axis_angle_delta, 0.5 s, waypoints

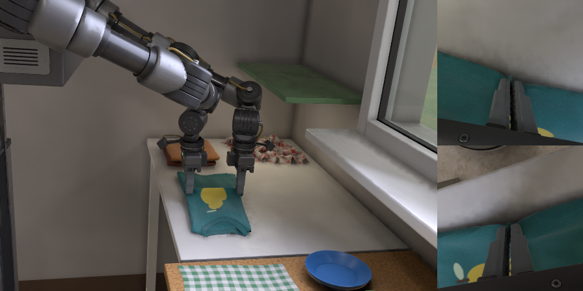R 441 63 783, 0 0 -100, -3 100 0, 4. L 592 70 783, 0 -1 -100, 3 -100 1, 4. Base. Camera 316 -1285 1386, 14 94 -32, 99 -12 8

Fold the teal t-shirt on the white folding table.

right position: -0.1 -0.7 5.4; rotation: -0.04 0.67 -0.74 0.1; gripper: 0.6
left position: 0.0 -0.7 5.5; rotation: -0.17 0.98 0.09 0.4; gripper: 0.6
